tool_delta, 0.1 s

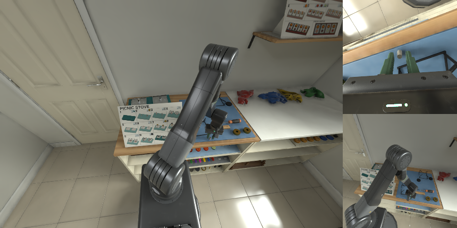R 286 720 460, 0 100 0, -99 0 16, 26. Base. Head -6 46. Camera 758, 0 72 69, 100 0 0

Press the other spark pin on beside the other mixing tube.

R500500509 B500500500
